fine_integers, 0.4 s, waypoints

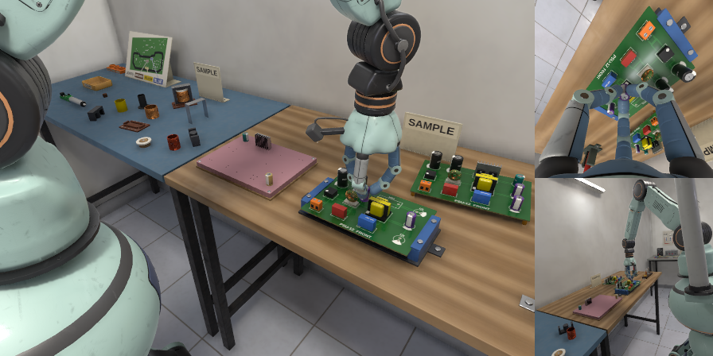R 427 -129 96, 1 2 -100, 93 38 1, 9, tips 0 -11 145, 10 6 146, -13 7 145. Base. Camera -7 -439 467, 49 67 -55, 78 -62 -6
42716,-12858,9603,-17497,-26053,-266,870,0,-1052,14524,1047,633,14572,-1255,685,14546,0,0,0

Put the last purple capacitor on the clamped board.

42677,-20503,8093,-13086,-28571,-163,2466,0,1370,12892,-2140,-1268,11779,1936,-1106,11862,-3,-4,0
